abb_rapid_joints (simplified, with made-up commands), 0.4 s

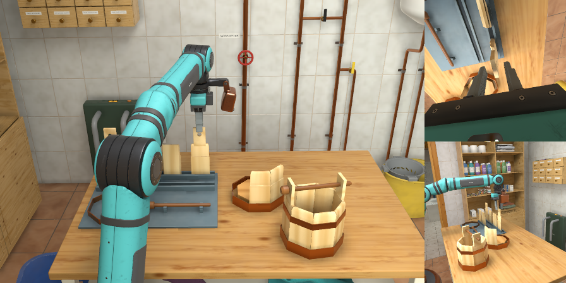R joints 9 18 70 0 91 78, 832 -119 205, 0 0 -100, 100 6 0, 35. Camera -487 -275 829, 89 8 -46, 8 -100 -2
MoveAbsJ [8.8,18.3,69.9,0.3,91.4,77.5], v10, fine, tool0;
g_MoveTo 34.7;

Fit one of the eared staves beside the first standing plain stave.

MoveAbsJ [8.9,18.1,72.0,0.5,89.5,77.5], v50, fine, tool0;
g_MoveTo 0.0;
